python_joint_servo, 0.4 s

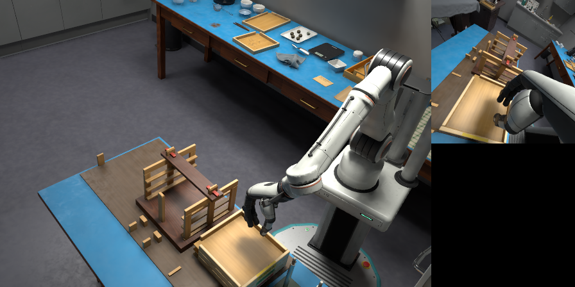R joints 6 12 113 -52 73 103, 541 -144 209, 14 13 -98, -34 -93 -17, 30, tips 22 38 176, 33 89 177, 9 90 177, -14 57 94, -30 55 85. Torso joints 580. Base. Camera 1330 203 1255, -63 -43 -65, -61 79 7
arm.servo_j([0.100, 0.208, 1.970, -0.901, 1.271, 1.797])
arm.gripper.move(0.030)
arm.move_thumb(0.022, 0.038, 0.176)
arm.move_index(0.033, 0.089, 0.177)
arm.move_middle(0.009, 0.090, 0.177)
arm.move_ring(-0.014, 0.057, 0.094)
arm.move_little(-0.030, 0.055, 0.085)
torso.move(0.580)
base.move(0.000, 0.000, 0.000)

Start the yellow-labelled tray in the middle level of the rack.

arm.servo_j([0.087, 0.259, 1.970, -0.711, 1.377, 2.221])
arm.gripper.move(0.005)
arm.move_thumb(0.022, 0.051, 0.174)
arm.move_index(0.033, 0.085, 0.177)
arm.move_middle(0.009, 0.085, 0.176)
arm.move_ring(-0.014, 0.058, 0.092)
arm.move_little(-0.030, 0.056, 0.082)
